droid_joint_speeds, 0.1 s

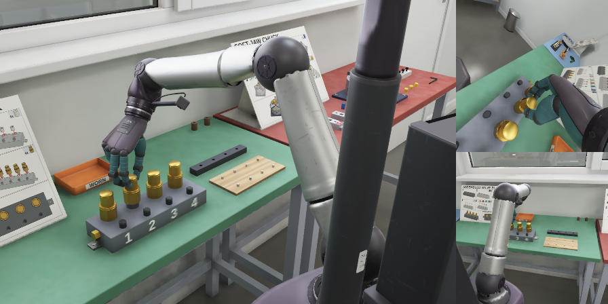R joints -9 36 13 70 30 85 -107, 507 243 111, -1 1 -100, -52 86 1, 21, tips 15 28 124, 24 64 125, 5 64 126, -10 42 56, -22 42 51. Torso joints 469. Base. Camera -397 541 644, 77 -47 -44, -51 -86 2

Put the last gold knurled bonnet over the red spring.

[-0.01, -0.43, -0.17, 0.66, 0.31, -0.92, 0.74, 0.94, 0.000, 0.000, 0.000, 0.000, 0.000, 0.000, 0.000, 0.000, 0.000, 0.000, 0.000, 0.000, 0.000, 0.000, 0.000, 0.000, 0.000, 0.000, 0.00]
